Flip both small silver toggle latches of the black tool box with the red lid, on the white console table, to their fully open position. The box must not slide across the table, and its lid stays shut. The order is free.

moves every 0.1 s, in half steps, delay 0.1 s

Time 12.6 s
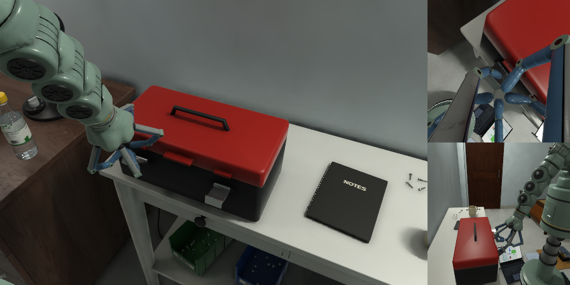C541 R448638399507590542590512459009t500500691i515495633m509513633r491513633l485495633e429522343

R499522496
R498512500
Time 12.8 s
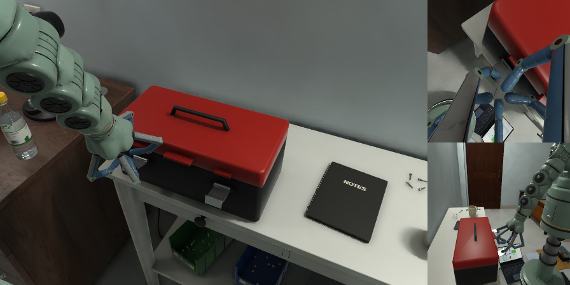C541 R447642397507590542590512459009t500501691i515495633m509513633r491513633l485495633e429525342

Rt500499501
hold
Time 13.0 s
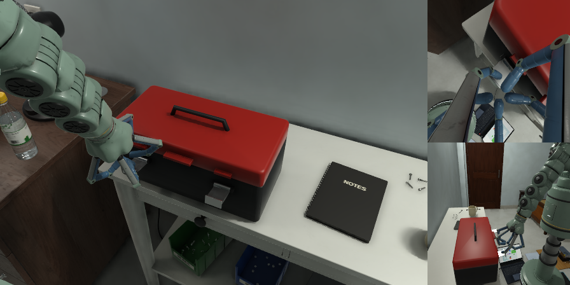C541 R447643397507590543590512459009t500501690i515495633m509513633r491513633l485495633e429526342

Rt500498502
hold
R502502500
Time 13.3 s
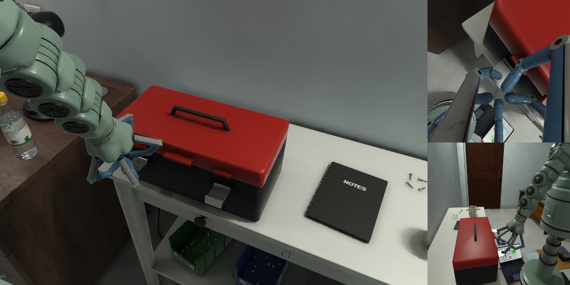C541 R447643397507590543590512459009t500501691i515495633m509513633r491513633l485495633e429526342

R502494498t500498502
R500480498t500498502
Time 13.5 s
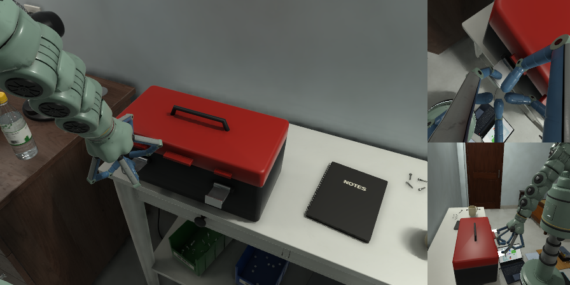C541 R447642397507590542590512459009t500500692i515495633m509513633r491513633l485495633e429525342

R497458493
R496438485t500501499e470444498
